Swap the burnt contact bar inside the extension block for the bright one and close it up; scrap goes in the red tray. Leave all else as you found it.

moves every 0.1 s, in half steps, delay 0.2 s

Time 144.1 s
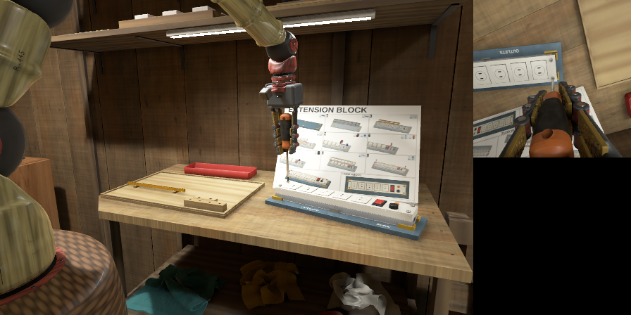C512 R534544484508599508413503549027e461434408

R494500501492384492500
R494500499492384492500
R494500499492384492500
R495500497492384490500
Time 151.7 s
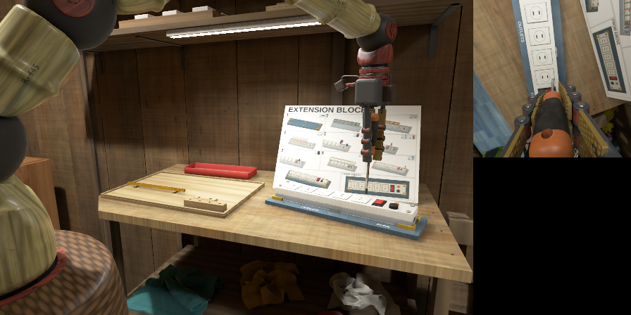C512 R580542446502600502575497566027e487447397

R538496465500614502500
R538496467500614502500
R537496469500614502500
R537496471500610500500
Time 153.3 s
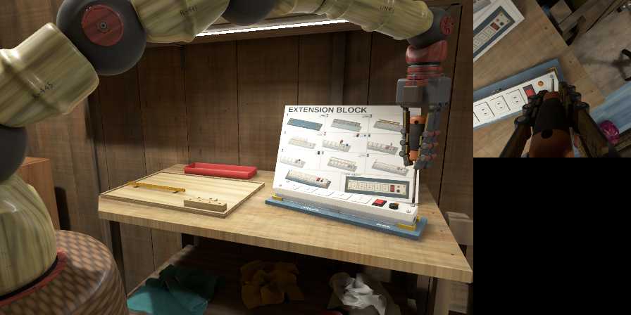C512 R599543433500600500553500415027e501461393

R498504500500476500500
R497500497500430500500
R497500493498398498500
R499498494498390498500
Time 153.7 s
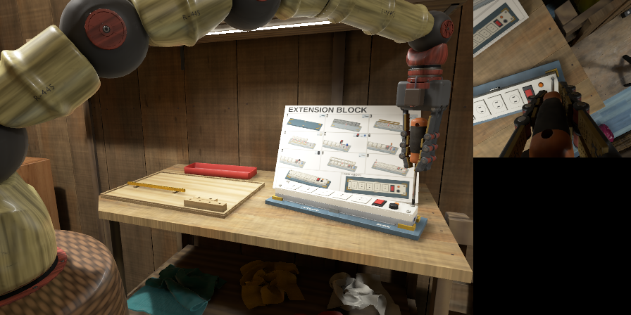C512 R599545433499600500572501431027e502463393

R501498494498388500500
R503498497498388500500
R503500497498388500500
R500500498500388498500
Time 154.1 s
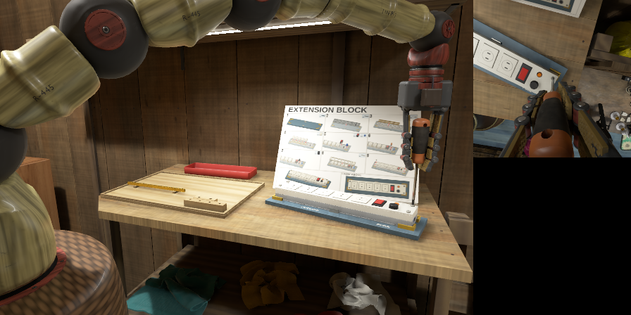C512 R600545432499600500600501497027e502463393

R500500498500388498500
R502502500498388498500
R502500502498388498500
R499500504498388500500
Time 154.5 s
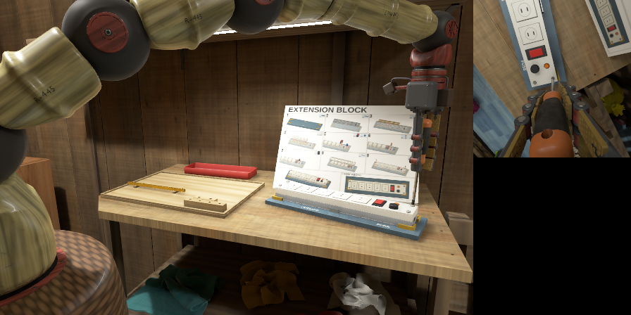C512 R601545432500600500561500579027e503465393

R499500504498386500500
R497500503498386500500
R495500503500388498500
R495500503500388500500
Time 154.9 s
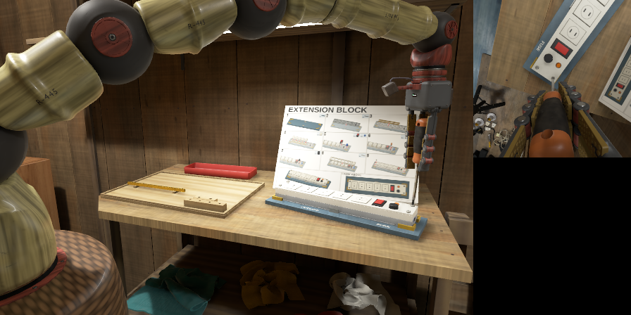C512 R602545433500600500481500598027e504466394

R495500503498388500500
R493500503498388500500
R491500502498388498500
R492500500498388498500
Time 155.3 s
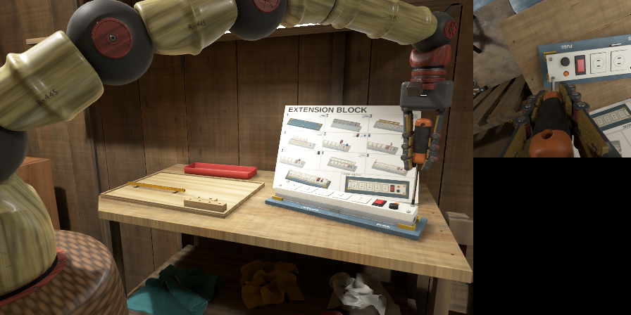C512 R602545434500600501420499560027e504467394

R492500500498386500500
R492500498496386499500
R490500498497388497500
R491500496498388498500
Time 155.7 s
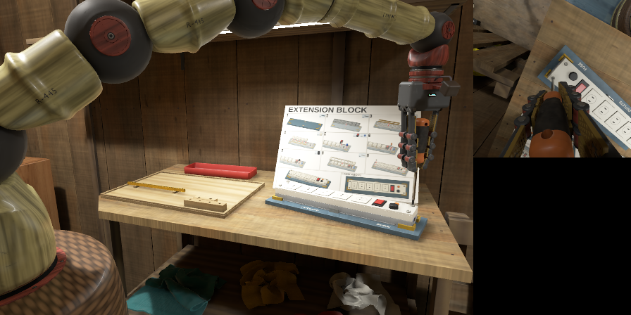C512 R601545435499600501402500480027e503466394

R493500496498388500500
R493500494496388499500
R493500494497388497500
R493500492498386498500
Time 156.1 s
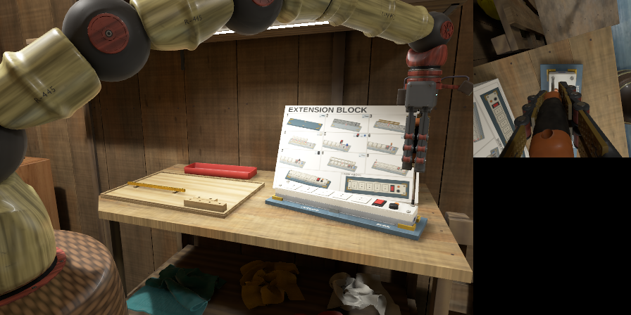C512 R599545435499600501450500414027e503465394

R495500495498412498500
R497500495498458498500
R497500497
hold
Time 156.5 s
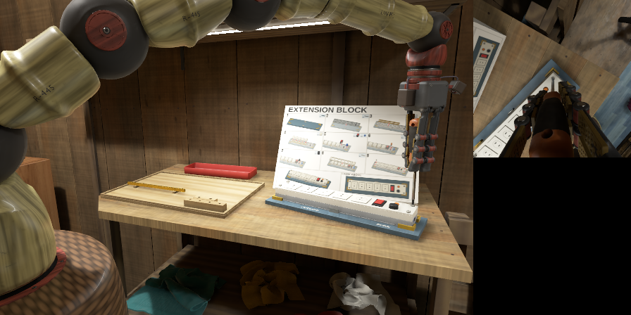C512 R599545434499600501519501402027e502463394

hold
R496492499498506500500
R498484500498516500500
R498482500498554500500
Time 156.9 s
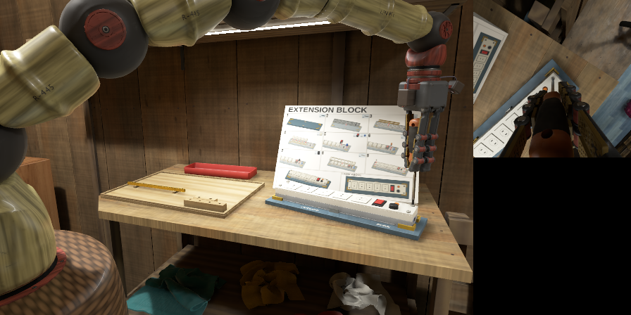C512 R599545434499600501518501402027e502463393

R497488503500594498500
R497494505500612498500
R499494504500614500500
R500496502500614500500
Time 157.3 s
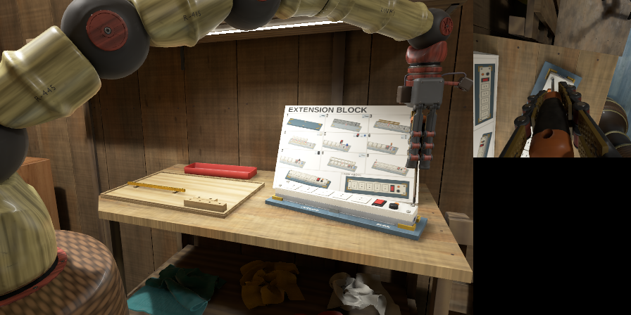C512 R599543434500600500460500408027e502463394

R502498500500614500500
R502494500500614500500
R500494498500614500500
R498496498500616500500
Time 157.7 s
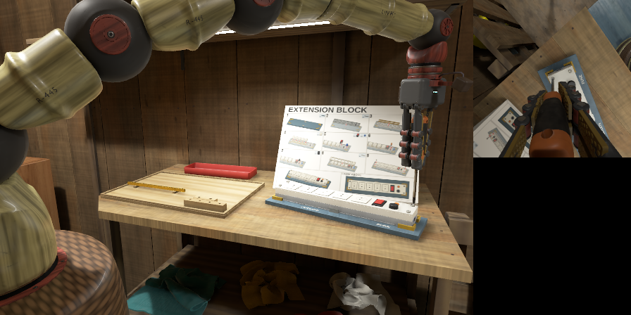C512 R600543435500600500408500460027e503464394

R499496496500616498500
R499496496500614498500
R499496494502614500500
R497496493502614500500
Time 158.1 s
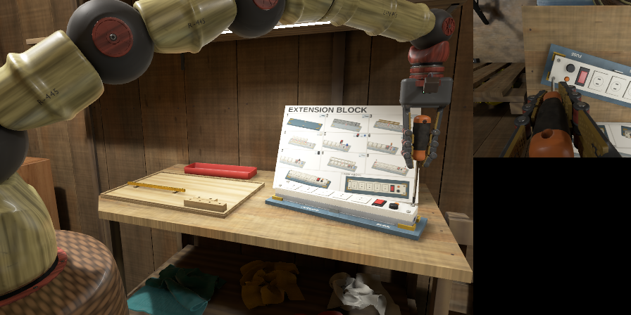C512 R601543434500600500416500553027e503465394

R497496493500616500500
R495494495500616500500
R493496494500614500500
R493494494500614500500
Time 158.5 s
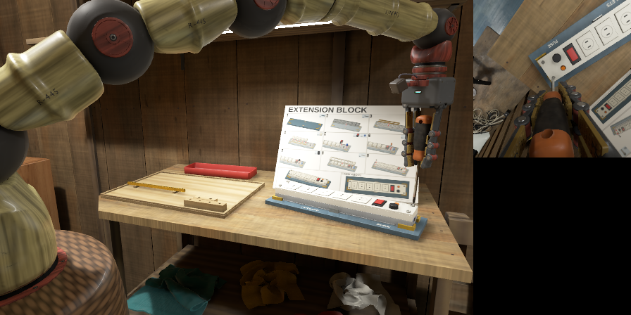C512 R602543433500600500476500597027e504466394

R493496494500616500500
R491496496500616498500
R491496496500614498500
R490494498500614500500
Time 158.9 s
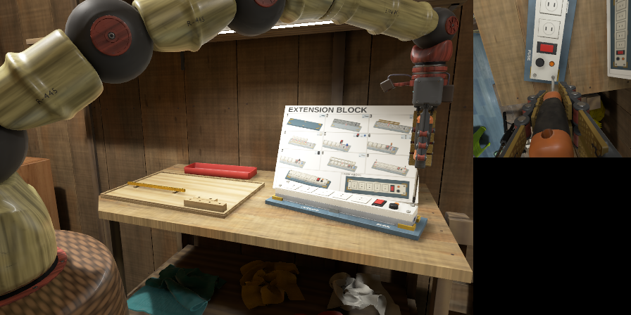C512 R601543432500600500566501575027e503464393

R492496498502608500500
R494498501500568500500
hold
hold
